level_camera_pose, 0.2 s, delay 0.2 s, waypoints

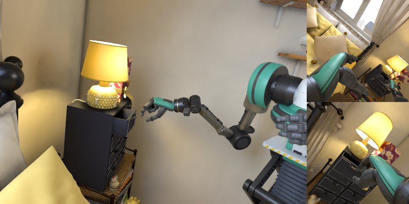R 22 334 960, -57 81 12, -80 -58 12, 8, tips 15 31 124, 15 64 125, 7 43 74, -10 40 66, -21 39 59. L 368 132 532, -60 33 73, 77 -2 64, 96, tips 15 12 123, 21 -106 124, 4 -106 125, -13 -107 122, -28 -104 102. Camera 701, 4 26 96, 99 -17 0
R506584490443581512420442512008t500500500i500500500m500500500r500500500l500500500 L592533383440533573577498564096t500500500i500500500m500500500r500500500l500500500

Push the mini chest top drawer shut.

R505594490422561513440421509008m500501499
